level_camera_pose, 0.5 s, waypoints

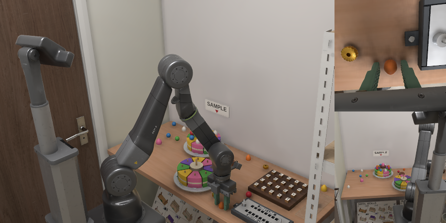R 152 985 1247, 0 100 0, 66 0 -75, 38. Base. Camera 999, -3 41 91, 100 7 0
R538746562500600500566500425038 B500500500

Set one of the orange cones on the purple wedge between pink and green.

R538746562500600500566500425000
